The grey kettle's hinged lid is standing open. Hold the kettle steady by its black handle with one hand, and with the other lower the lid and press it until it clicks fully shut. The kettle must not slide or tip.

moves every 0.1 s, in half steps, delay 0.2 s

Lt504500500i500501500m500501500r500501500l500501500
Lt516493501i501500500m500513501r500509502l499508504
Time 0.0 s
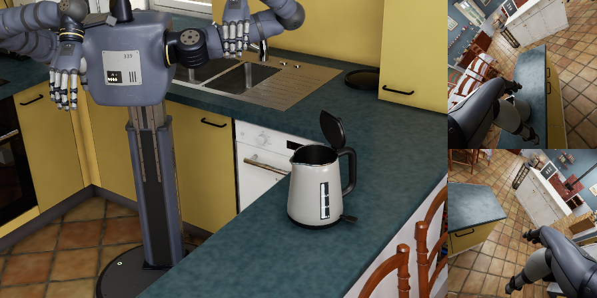C528 R397654621500600500490500401096t515488623i521606624m504606625r487607622l472604602e327625679 L495647679500600500510500599096t515512623i521394624m504394625r487393622l472396602e541647749

Lt515483502i501513503r499513503l497511506
Lt512471503i501513503m499513500r499513502l497512505
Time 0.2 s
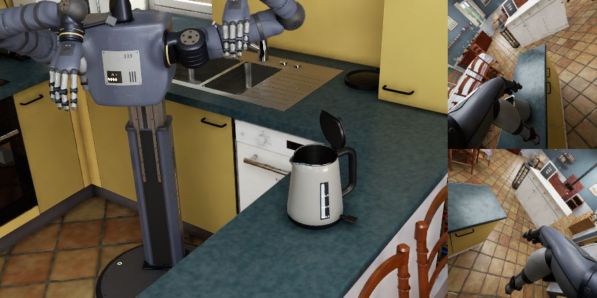C528 R397654621500600500490500401096t515488623i521606624m504606625r487607622l472604602e327625679 L495647679500600500510500599096t521510624i521395624m504398626r487396622l472398604e541647749

Lt507471501i500513502m500513499r499513501l499512504
Lt505471498i499513501m500512499r500513500
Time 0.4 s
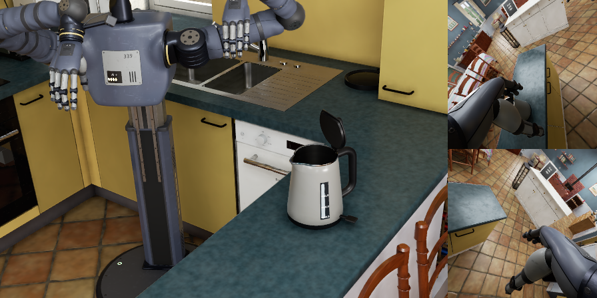C528 R397654621500600500490500401096t515488623i521606624m504606625r487607622l472604602e327625679 L495647679500600500510500599074t531495626i522405627m504407626r487406624l469407608e541647749

Lt506472495i499512501m500510500r501513500l501507501
Lt505477494i499510500m500509500r501511499l501505501
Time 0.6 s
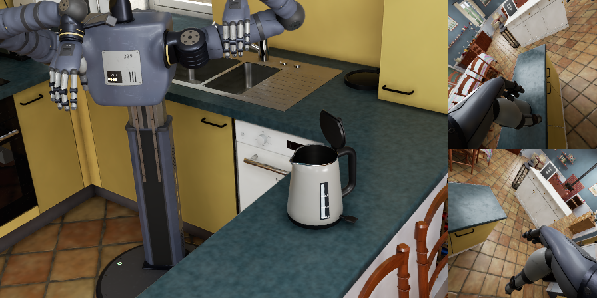C528 R397654621500600500490500401096t515488623i521606624m504606625r487607622l472604602e327625679 L495647679500600500510500599048t535476626i522412628m504416625r486414624l469413610e541647749

Lt505485495m500509500r501508498l501504500
Lt504493497i500503499m500507500r500505498l501504500
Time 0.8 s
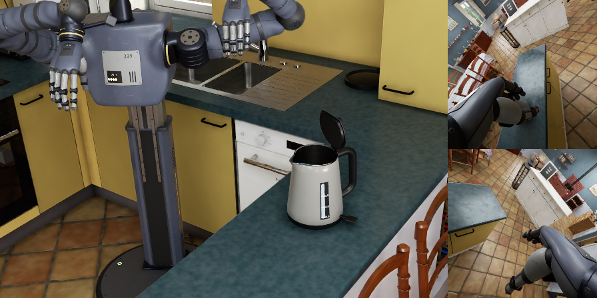C528 R397654621500600500490500401096t515488623i521606624m504606625r487607622l472604602e327625679 L495647679500600500510500599024t538460622i521420628m504421625r487422624l470417610e541647749

Lt504498499i500503499r500504498l501503500
Lt504499499i500504499l501504500
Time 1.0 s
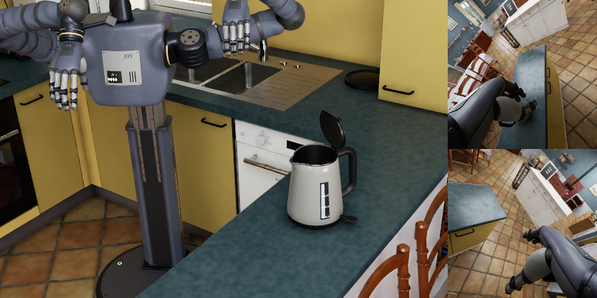C528 R397654621500600500490500401096t515488623i521606624m504606625r487607622l472604602e327625679 L495647679500600500510500599014t541454620i521422627m504427625r488426622l470420610e541647749

Lt504500499i500504499
Lt504500499i500504499l501503499
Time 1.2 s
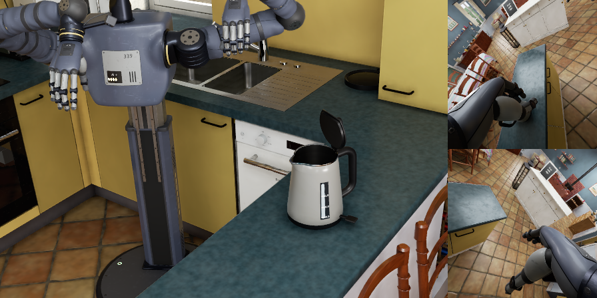C528 R397654621500600500490500401096t515488623i521606624m504606625r487607622l472604602e327625679 L495647679500600500510500599012t544453619i521425627m504428625r487428621l471422610e541647749

R503502501497496499500 L511496488501500502500t504500499l501502499
R506504501496490500500 L530492472502498506500t504500499l501502499
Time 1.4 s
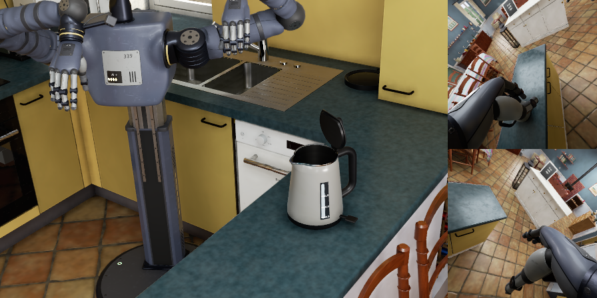C528 R397654621500600500490500401096t515488623i521606624m504606625r487607622l472604602e327625679 L495647679500600500510500599010t546453618i521427626m504428625r487428621l472424610e541647749

R513508501491482501500 L553490453504496510500t504500499
R517512501487474501500 L574488437504496514500t504499499
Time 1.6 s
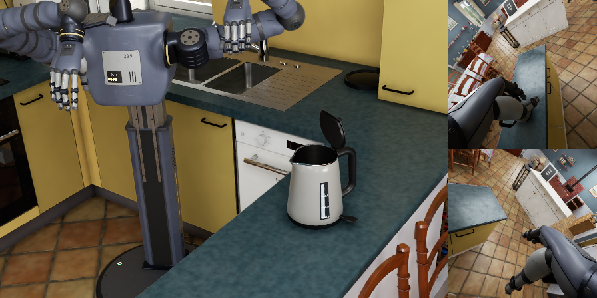C528 R397655622500600498493498400096t515488623i521606624m504606625r487607622l472604602e326625679 L497646676498600501510499600010t549453618i521428626m504428625r487428621l472426609e542648748

R520514502484470501500 L587490431505494518500t504499499
R521516503486470500500 L592494432504494521500t504499498
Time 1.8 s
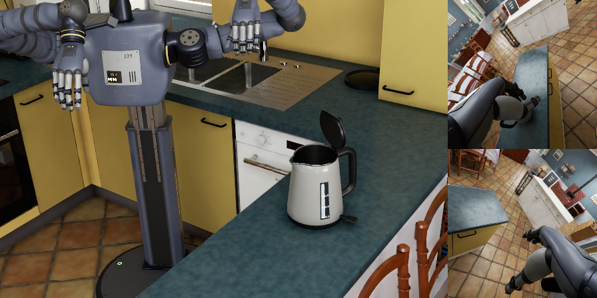C528 R399656621500600493503493400096t515488623i521606624m504606625r487607622l472604602e325626679 L505644670493600503508498600010t551453617i521428626m504428625r487428621l472426609e542648744

R521514503487472501500 L596500439503492524500t504500498
R523514502485472502500 L599506447503492527500t504500498
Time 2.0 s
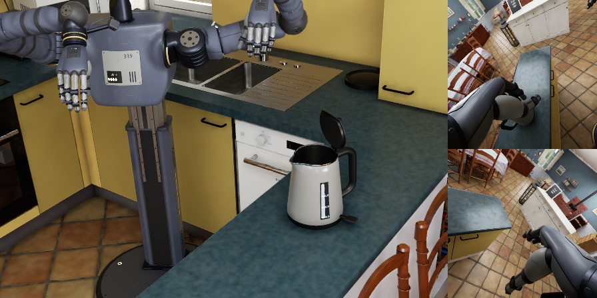C528 R402658621501599488514488402096t515488623i521606624m504606625r487607622l472604602e322628679 L514644662484599504506497600009t554452616i521428626m504428625r487428621l472426609e543649740

R525514503485470502500 L603516454503492527500t504500498
R527516505485470502500 L604528458501492528500t504499498
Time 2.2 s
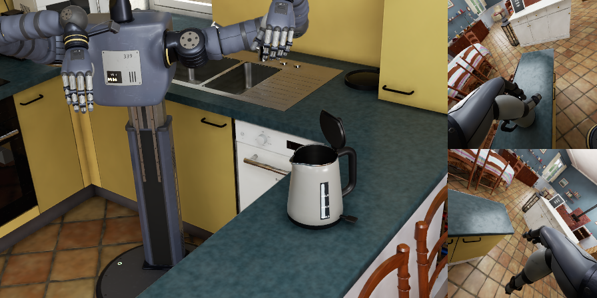C528 R404659621501598482525482405096t515488623i521606624m504606625r487607622l472604602e321630678 L525644656474596505504496600009t557452615i521428626m504428625r487428621l472426609e543651736

R529516505485472502500 L602538464497490528500t504499498
R531518504485472502500 L598546469497490528500t504499498e500524474
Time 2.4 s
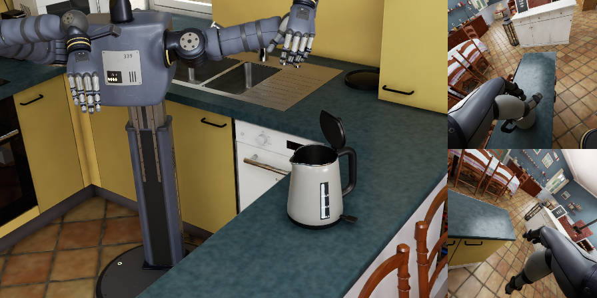C528 R407661622502597477536477409096t515488623i521606624m504606625r487607622l472604602e320632678 L536647651464593505501495600009t559452614i521428626m504428625r487428621l472426609e544653732

R533518503485472502500 L593556472495490529500t504500498
R533518503483472503500 L588568478494490528500t504500498
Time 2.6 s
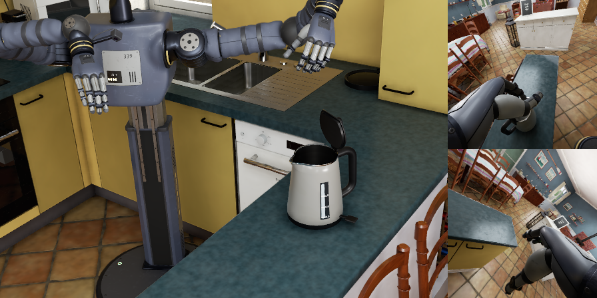C528 R411663622504596471545473415096t515488623i521606624m504606625r487607622l472604602e320634677 L546652647453588503498496600008t562451612i521428626m504428625r487428621l472426609e544656728

R534518505483470503500 L580576480490490525500t504500498e500548467
R535520504483470503500 L572584483490488525500t504499498e497570457
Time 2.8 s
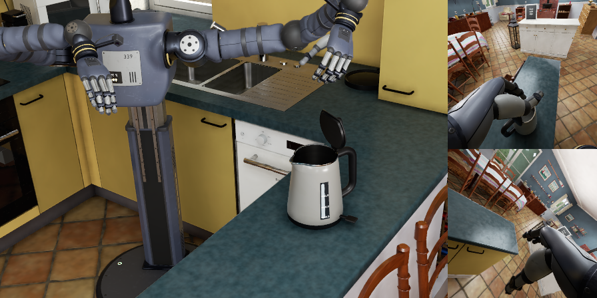C528 R414664622505594466554469422096t515488623i521606624m504606625r487607622l472604602e320636676 L555659645444583499495497600008t564451611i521428626m504428625r487428621l472426609e544658726

R537522503485472502500 L560592486488488526500t504499498
R537524503485474502500 L550596490487486527500t503499498
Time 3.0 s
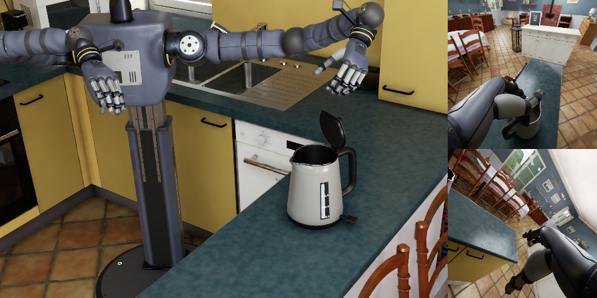C528 R418666622508592461563465431096t515488623i521606624m504606625r487607622l472604602e320638675 L563668643436576493490501600008t567451610i521428626m504428625r487428621l472426609e543666721

R537524503484474501500 L543596494487484527500t503499498
R539524506484472501500 L537592498487482527500t503499497
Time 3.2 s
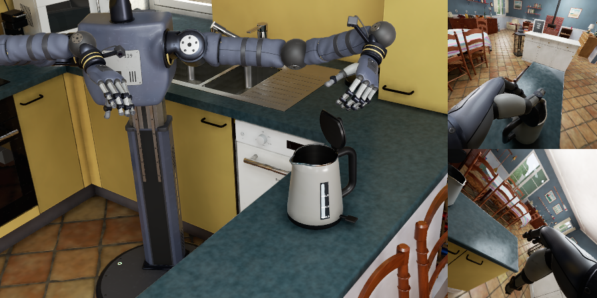C528 R423669622511590457570462440096t515488623i521606624m504606625r487607622l472604602e321640674 L568678641429569486485504599007t569450608i521428626m504428625r487428621l472426609e543673718

R540526508484472501500 L530584502487480527500t503499497
R542528507484472501500 L525578506487480527500t503499498
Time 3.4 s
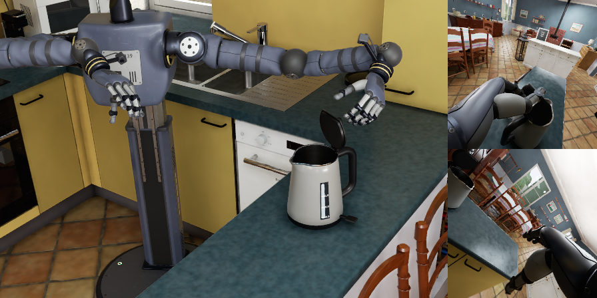C528 R427672622515587453576459450096t515488623i521606624m504606625r487607622l472604602e322643672 L572688640423560478478507597006t571450607i521428626m504428625r487428621l472426609e541679717

R548528508481472500500 L524570508488480529500t503499498
R551530510481472500500 L521564511488480529500t503499498
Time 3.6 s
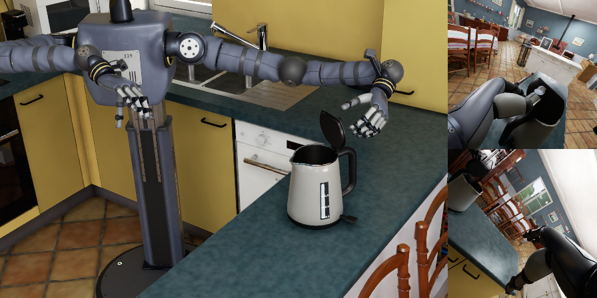C528 R432674623520584449581457461096t515488623i521606624m504606625r487607622l472604602e323646671 L575696640419550469469509595006t573449605i521428626m504428625r487428621l472426609e540685717

R558534513483472499500 L516558511490480530500t503499497
R565536516483472499500 L514554515491480531500t504499497
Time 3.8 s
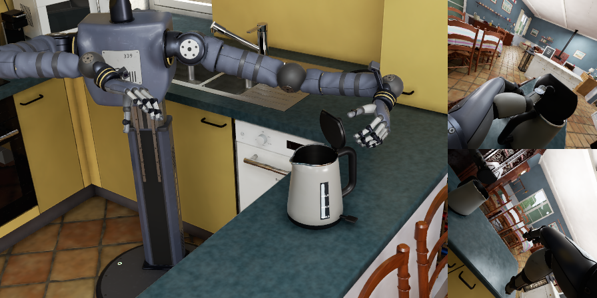C528 R438678623525580446585455473096t515488623i521606624m504606625r487607622l472604602e326649669 L578703641417539461461510592005t575448604i521428626m504428625r487428621l473426609e539690717

R571538519483474499500 L514548515491480531500t507498493l500500501
R578540522483476499500 L511548514491480531500t509496491l501500500
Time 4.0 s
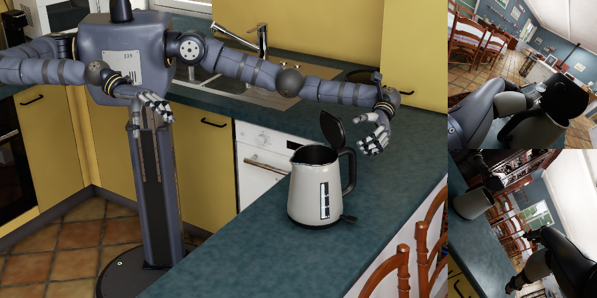C528 R445681625531577444587453485096t515488623i521606624m504606625r487607622l472604602e330653668 L579708642416527453453507588004t577448602i521428626m504428625r487428621l473426609e538695718

R580540525484478501500 L509544514491480531500t509495490l502500500
R581538527484480501500 L507542512493480530500t508495489
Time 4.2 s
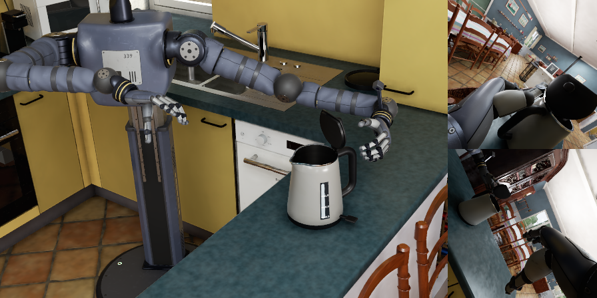C528 R454686627537573442588453496096t515488623i521606624m504606625r487607622l472604602e336658666 L581713644417516446446504584002t583446596i521428626m504428625r487428621l473426609e536700720

R578534526486482500500 L505534508493482530500t507495488
R570530525490486499500 L502526503494486528500t506495489
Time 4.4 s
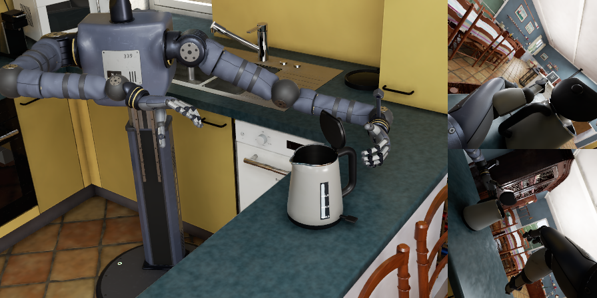C528 R463690630541570441588454506096t515488623i521606624m504606625r487607622l472604602e343661664 L582718645420505440440499580000t589442590i521428626m504428625r487428621l473426609e533706722

R553522521492490498500 L500518500495488522500
R538516516493494500500 L499510498495490515500
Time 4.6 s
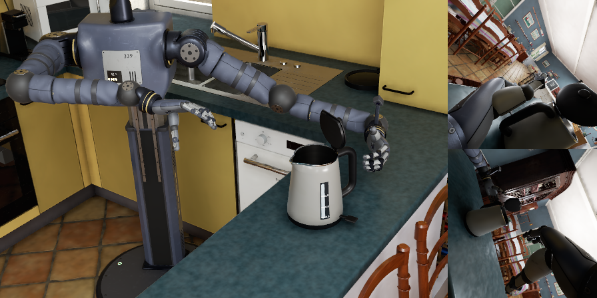C528 R471693632544567440588454513096t515488623i521606624m504606625r487607622l472604602e349665664 L583720645424495435435494576000t593439582i521428626m504428625r487428621l473426609e531710723

R523510509496496500500 L497504499496494509500
hold
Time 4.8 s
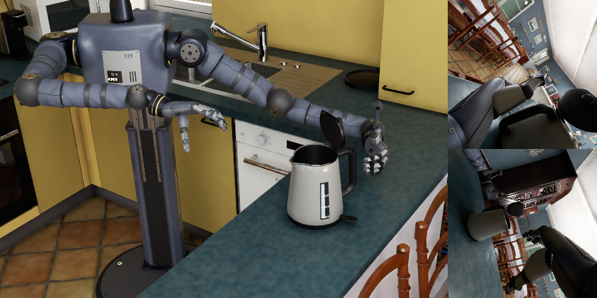C528 R476695634546566440587454516096t515488623i521606624m504606625r487607622l472604602e353668664 L583721645427489432433491574000t595438579i521428626m504428625r487428621l473426609e529713724

R501500502
hold
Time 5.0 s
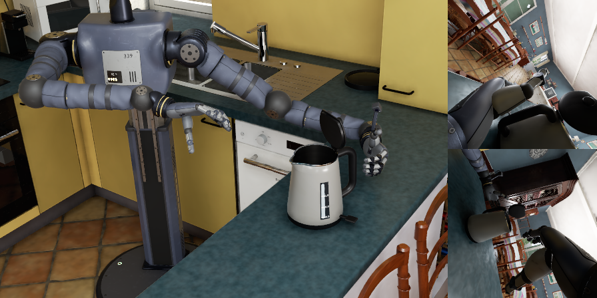C528 R477695634546565440587455517096t515488623i521606624m504606625r487607622l472604602e355668664 L583722645428487432432491573000t595437579i521428626m504428625r487428621l473426609e528714725

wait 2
L486500481500488500500e476536525
L469498463500476500500
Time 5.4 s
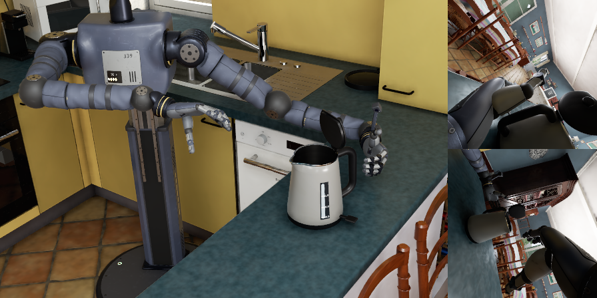C528 R478695634546565440587454517096t515488623i521606624m504606625r487607622l472604602e355668664 L583721645428487432432491573000t595437579i521428626m504428625r487428621l473426609e528714725

L460496455501470502500
L460490452500468500500
